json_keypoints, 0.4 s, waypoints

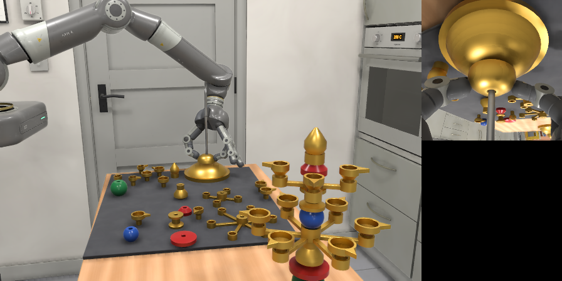R 652 137 67, -18 -45 -87, 93 -37 0, 48, tips 0 -37 160, 30 108 170, 0 34 161, -30 100 175. Base. Camera 616 -1077 438, 4 97 -25, 100 -5 -2
{"arm": {"points": [674.1, 191.1, 171.8, 620.5, 149.6, 67.1, 683.9, 124.3, 66.8], "thumb": [0.0, -37.1, 159.6], "index": [30.3, 108.0, 170.3], "middle": [0.0, 34.4, 161.2], "ring": [-30.3, 100.0, 174.5]}, "base": [0.0, 0.0, 0.000]}

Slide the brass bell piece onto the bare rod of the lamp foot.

{"arm": {"points": [673.7, 190.9, 165.7, 627.6, 147.1, 60.5, 677.4, 127.4, 60.5], "thumb": [0.0, -25.1, 155.6], "index": [30.3, 108.5, 170.1], "middle": [0.0, 16.4, 154.2], "ring": [-30.3, 99.6, 174.7]}}
